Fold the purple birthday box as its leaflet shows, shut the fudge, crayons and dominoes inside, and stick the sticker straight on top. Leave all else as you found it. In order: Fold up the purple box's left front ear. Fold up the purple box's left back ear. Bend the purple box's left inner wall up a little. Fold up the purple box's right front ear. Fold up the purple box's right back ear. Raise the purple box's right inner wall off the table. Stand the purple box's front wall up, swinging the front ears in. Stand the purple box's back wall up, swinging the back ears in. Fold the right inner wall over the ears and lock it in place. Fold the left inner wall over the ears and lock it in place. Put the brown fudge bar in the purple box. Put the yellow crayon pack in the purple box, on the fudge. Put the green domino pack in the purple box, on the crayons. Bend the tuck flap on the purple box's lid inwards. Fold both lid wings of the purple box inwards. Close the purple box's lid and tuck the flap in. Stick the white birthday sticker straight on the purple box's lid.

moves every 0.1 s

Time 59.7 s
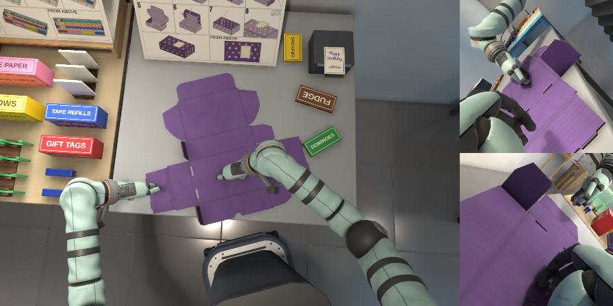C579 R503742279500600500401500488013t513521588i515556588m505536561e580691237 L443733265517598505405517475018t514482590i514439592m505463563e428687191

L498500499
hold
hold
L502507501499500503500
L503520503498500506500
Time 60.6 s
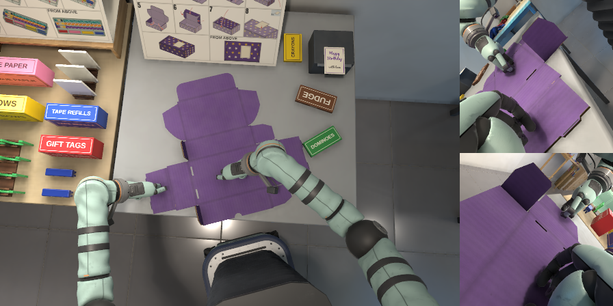C579 R503742279499600500401499488013t513521588i515556588m505536561e580691237 L445742266507600502404508475017t514482590i514440590m505463563e431688193

L506500502502500494500
L504499502503500488500
L503499501504500485500t500500501
L503499501504500483500
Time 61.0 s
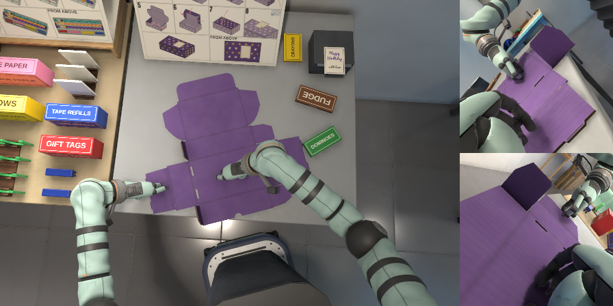C579 R503742279500600500401500488013t513521588i515556588m505536561e580691237 L446741267522597506406523475019t514483590i514439592m505463563e432688194

L504499501504500483500
L504500501504500483500
L505498501503500486500t500497500
L506494501t500496499
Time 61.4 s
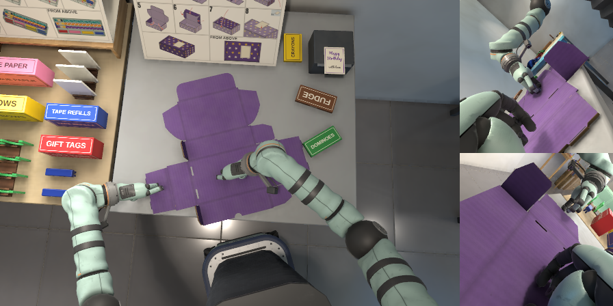C579 R503742279500600500401500488013t513521588i515556588m505536561e580691237 L446739267541591511412542477021t514485592i514439592m505463563e432687197

L507490502t500495498
L508486502t500493497
L511484503t500492497
L514485504t501491497
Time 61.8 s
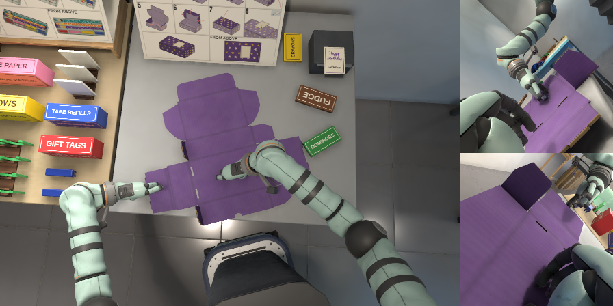C579 R503742279500600500401500488013t513520588i515556588m505536561e580691237 L448733267544589512414545477022t514486591i514439592m505463563e431688194

L517486504t501491498
L519489505t501491498
L511495503t501492498
L496501499500501499500t501494499
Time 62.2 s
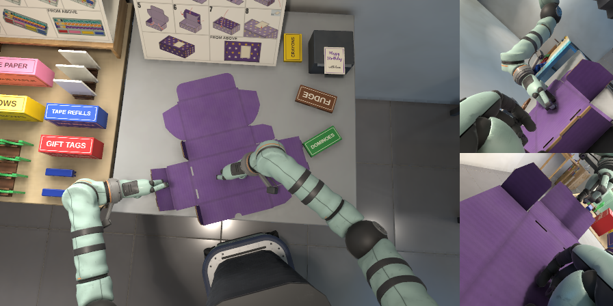C579 R503742279500600500401500488013t513521588i515556588m505536561e580691237 L452728268544589512414545477015t513479588i514439592m505463563e432689193

L486502496
L482501496500500500500t500502503
L486500497t500505503
L493499499t499506503
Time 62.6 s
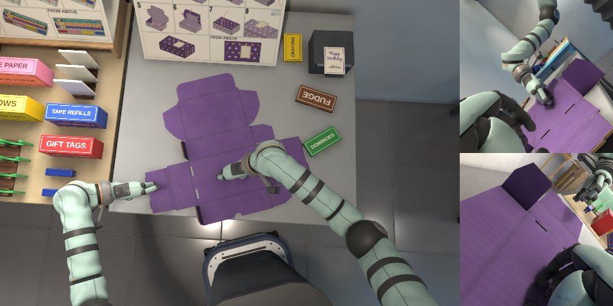C579 R503742279500600500401500488013t513521588i515556588m505536561e580691236 L446729267544589511414546478014t514478590i514439592m505463563e429687193

Lt500504501
hold
L501499500
R504497498 L511497502499499504500
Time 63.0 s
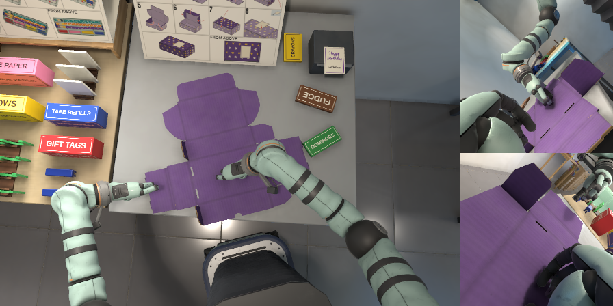C579 R504742279500600500401500488013t513521588i515557589m505537561e580691237 L446729267543590511413545477018t514482591i514439592m505463563e429687193

R507477497500499500500 L526493506497498508500
R518467495500498503500 L535488507497497510500
R535473491499496506500i500501500m500500501 L538487505497496511500
R546481489498495507500t500499500i500501500 L539488505497496511500
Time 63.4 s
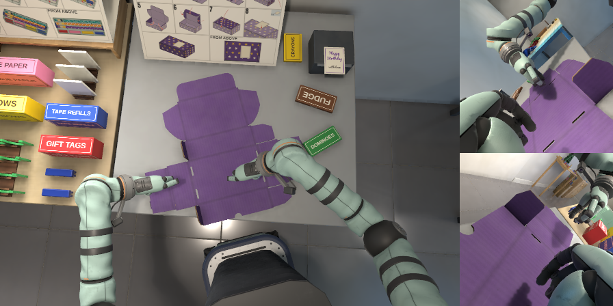C579 R514731276494600499401494484017t513519590i514560591m505536561e591691236 L460725270528596508409529471018t514482591i514439592m505463563e431690190

R548485489498494507500m500500501 L538489507496497511500e513502509
R548489490498494507500 L537489508496497510500
R548493490498494506500 L537490508497497510500
R546502489498495504500e531499480 L536491507497497511500
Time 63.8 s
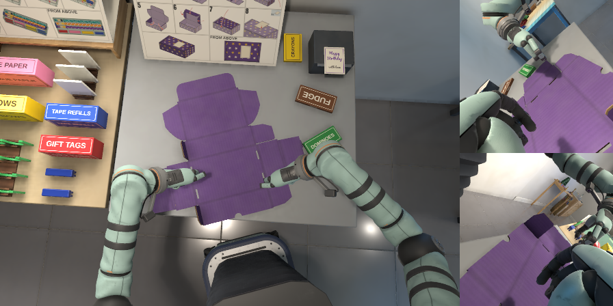C579 R535727272485599497404484476018t513518590i514561591m505536562e610690229 L477721274511599503407511465018t514482591i514439592m505463563e437690195

R544512488 L536491507497497510500
R531513490499499501500 L534499506497497508500
R513506495 L531512505498498505500
L526522504
